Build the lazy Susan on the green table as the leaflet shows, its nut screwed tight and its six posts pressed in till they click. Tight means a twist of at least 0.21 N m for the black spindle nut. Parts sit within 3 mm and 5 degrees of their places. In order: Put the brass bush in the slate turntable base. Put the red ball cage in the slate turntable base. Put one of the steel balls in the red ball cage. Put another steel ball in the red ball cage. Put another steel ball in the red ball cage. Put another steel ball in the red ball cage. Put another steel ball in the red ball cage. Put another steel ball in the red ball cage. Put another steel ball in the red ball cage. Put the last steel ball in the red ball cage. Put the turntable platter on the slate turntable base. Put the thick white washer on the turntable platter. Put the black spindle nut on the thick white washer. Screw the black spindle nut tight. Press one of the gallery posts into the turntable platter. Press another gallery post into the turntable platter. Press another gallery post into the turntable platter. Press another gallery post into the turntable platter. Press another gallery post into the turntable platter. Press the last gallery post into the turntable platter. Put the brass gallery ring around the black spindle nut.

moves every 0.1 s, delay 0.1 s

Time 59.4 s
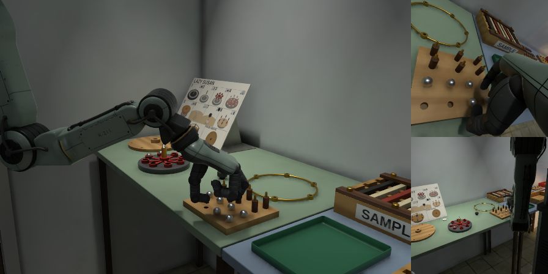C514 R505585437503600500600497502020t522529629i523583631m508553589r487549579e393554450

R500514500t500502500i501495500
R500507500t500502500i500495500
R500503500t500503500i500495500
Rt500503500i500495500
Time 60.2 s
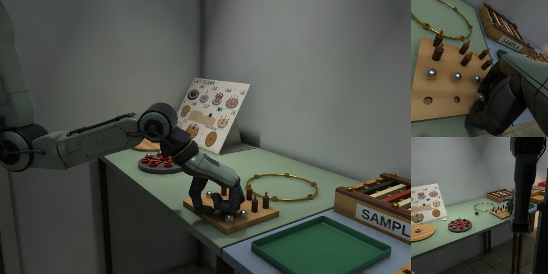C514 R505592438504600500600496502007t522536629i524571631m508553589r487549579e391554450

Rt500503498i500498498m500500498r500500498
Rt500505498i500497498m500500496r500500496
R500499500
R500493500i501496498m500500496r500500497
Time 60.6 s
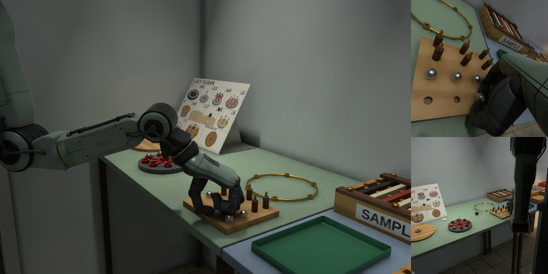C514 R505592438503600500600497502006t522537628i524570630m508553586r487549577e391554450

R500485501i501495498m500500496r500500497
R496480507t501503499m500500496r500500497
R490478516500499500500m500500496r500501497
R482482530500497500500m500500496r500501497
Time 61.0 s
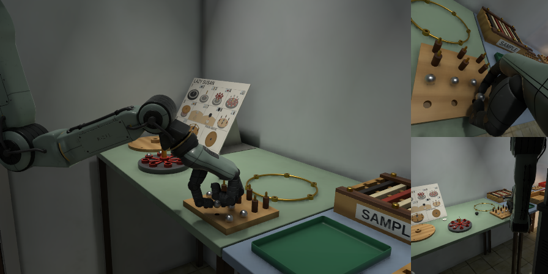C514 R505586439504600500600496501005t522537628i524570631m508553582r487549573e392554450

R476489541500495500500
R473494546500491501500m500500497r500501497
R473496547500488501500
R473498547500487501500
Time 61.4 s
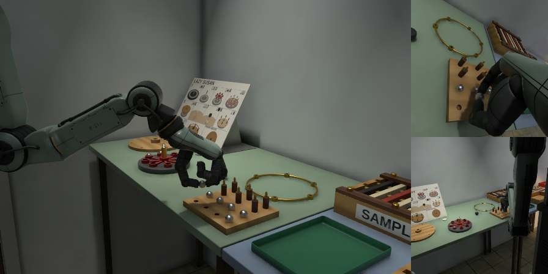C514 R495580455504600500599496510005t523537629i524570631m508553578r487550570e384555454

R473498546501486501500m500501499r500501498
R473497546501486500500
R472497547501486500500
R472497547501485501500
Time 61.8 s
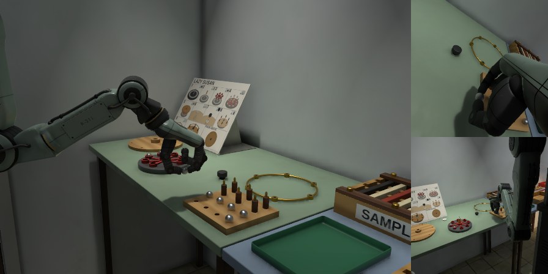C514 R484579476504600500596496529006t523537629i524570631m508554576r487551567e375556455

R473497547501485501500
R473497547501486501500
R472498547501486501500
R472497547501486501500
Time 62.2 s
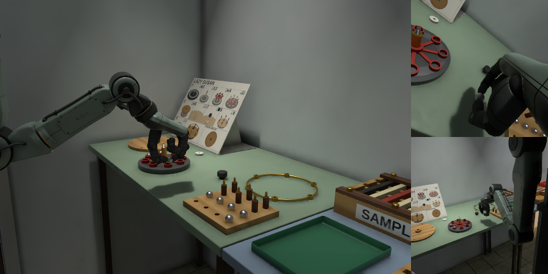C514 R472578496504600500587497549006t523537629i524570631m508554576r487552567e370556454

R473497547501486501500
R474498547501487501500
R474499547501489501500
R474503545502491500500
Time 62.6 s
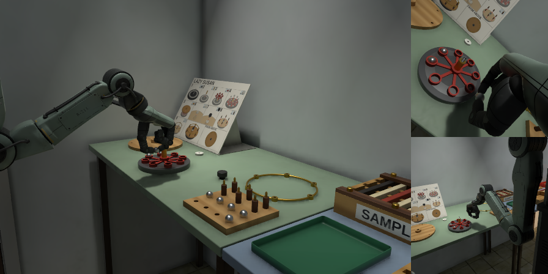C514 R460576517503600501575497566006t523537629i524570631m508554576r487552567e371556454

R476509541502493500500
R483518528
R491525515501499501500
R497525505
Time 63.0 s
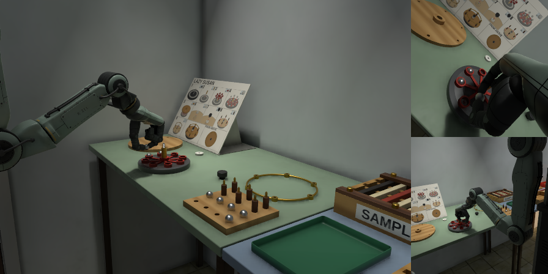C514 R450582535503600502569497573006t523537629i524570631m508554576r487552567e371556454

R500519501
R500510500
hold
hold
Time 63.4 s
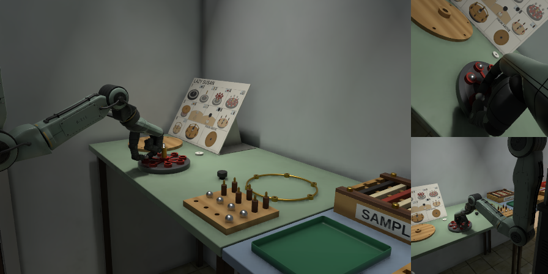C514 R449588535502600502569497573006t523537629i524570631m508554576r487552567e370556453

hold
Rt500502499i500498499
R500499500t501500500i500499500
Rt500499500i500501500
R500498500
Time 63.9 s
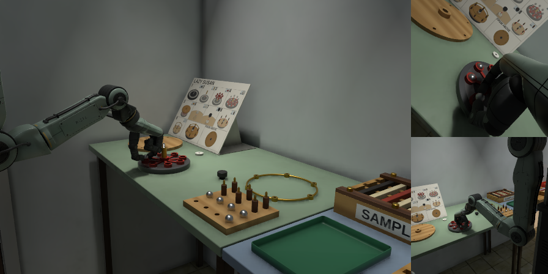C514 R449588536502600502569497573007t523536629i524571631m508554576r487552567e370556453

R500493500t499499500i500501500
R501486500t500498500i500501500
R501475500t500495500i499506500m500499502r500499502
R502468497t500493500i499510499m500499507r500498506
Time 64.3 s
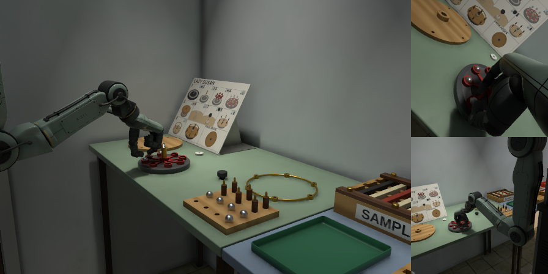C514 R449582536503600503569496573011t523533629i524574631m508554576r487551567e371556454

R508471486500501500500t500491500i499512499m500498509r500497508
R515478474500503500500m500499509r500498508
R521487464499505501500t499498500i499504500m500500506r500499506
R526495457499508501500t500501500m500501504r500500504
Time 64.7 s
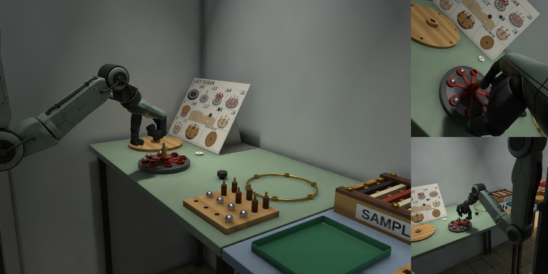C514 R454572527503600503571496570024t523525629i523585630m508552586r487548576e373556456

R527499455500510500500
R527502455499512500500
R527503455499515500500r500500501
R527503455499516499500
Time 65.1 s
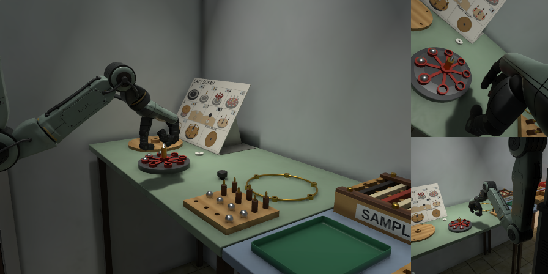C514 R466572507502600503581497558023t522526629i522586630m508553589r487548579e373556455

R527503455499515499500
R527503455499515500500
R527503454499516500500
R527503455498516499500
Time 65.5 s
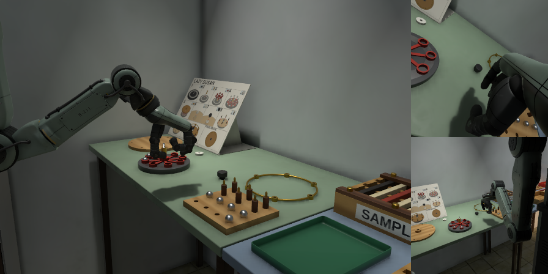C514 R479573485503600502594497535023t522527629i522586630m508553589r487548580e375556455

R527503455498515499500
R527503455499515500500
R527503455499516500500
R528502455499516499500
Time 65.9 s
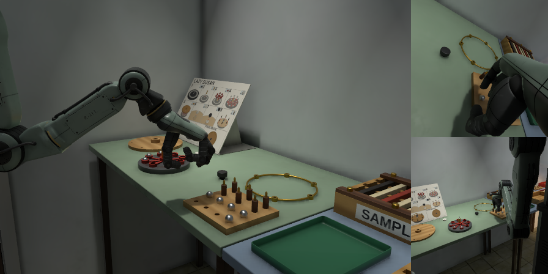C514 R490574465503600501599497512023t522527629i522586630m508553589r487548580e382555455

R527503455499515499500
R527503455499515499500
R528503455499513500500
R527504456499511500500
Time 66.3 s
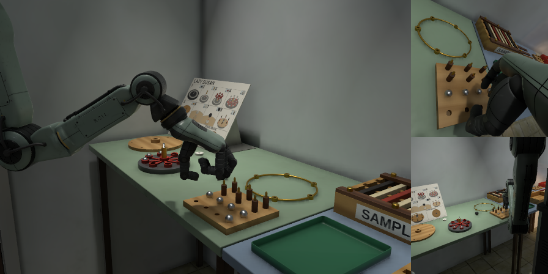C514 R502575444503600501600497491023t522527629i522586630m508553589r487548580e392554452

R525508458499508499500
R522511463499505499500
R514513476
R507513489
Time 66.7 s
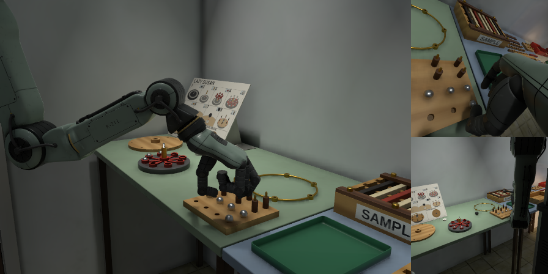C514 R511579430503600500598497483023t522527629i522586630m508553589r487548580e399552448

hold
R500502500
hold
hold
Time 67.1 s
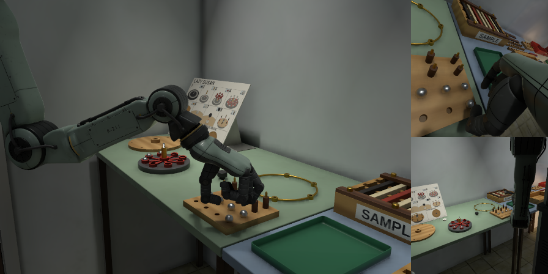C514 R511582428503600500598497482023t522527629i522586630m508553589r487548580e399552448

R500509501t500504500i501497500
R500517501t500505500i501495500
R500521501
R500519500t500503500i500495500
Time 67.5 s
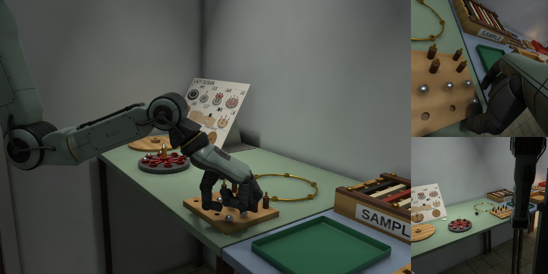C514 R511587428503600499598497482018t523530629i523582630m508553589r487548580e398552448

R500513500i500495500
R500507500i500495500
R500503500t500502500i501495500
Rt500503500i501495500
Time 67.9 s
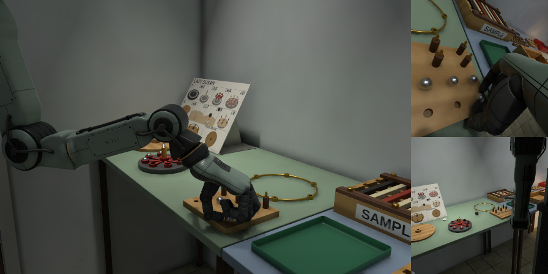C514 R512592428503600499598497482012t523533629i524576630m508553589r487548580e397553448

Rt500504500i501495500
Rt499504500i500495500
Rt499504500i500495500
Rt500500499i500499499
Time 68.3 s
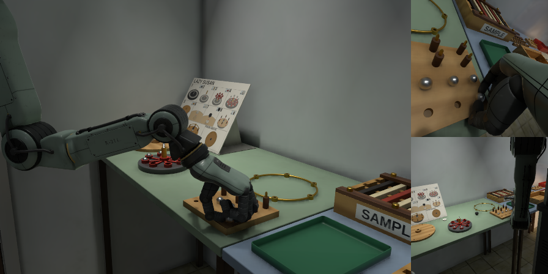C514 R512592428504600499598496482006t522536629i524571631m508553589r487548580e397553448

Rt501502498i501498498m500500498r500500497
Rt501503498i501497498m500500496r500500496
R500499500t500504499i500496499
R500493500m500500496r500500496
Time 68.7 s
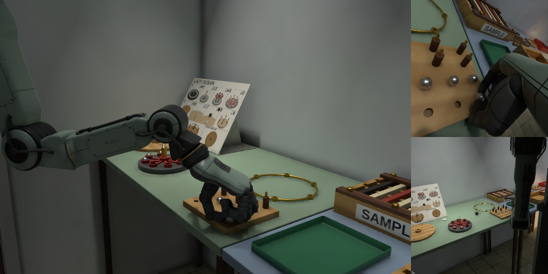C514 R511592428503600499598496482005t523537628i524571630m508553586r487548576e397553448

R500487501t500504499i501495498m500500496
R497481506m500500496r500500497
R492479514m500500496r500501497
R485483527500498500500
